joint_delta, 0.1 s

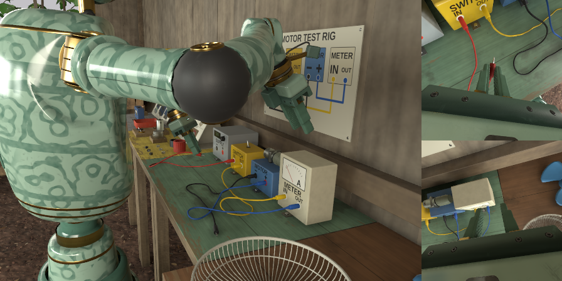R joints 85 72 -66 128 100 -101 -95, 480 -319 255, 52 -1 -85, -1 -100 0, 34. L joints 65 47 -83 137 68 -89 -105, 380 101 90, 36 -31 -88, -65 -76 0, 10. Torso joints 327. Base. Camera 44 -893 406, 35 90 -26, 93 -36 0

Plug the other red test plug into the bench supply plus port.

R500500500500500499501500 L491533511498475490569490 B500500500
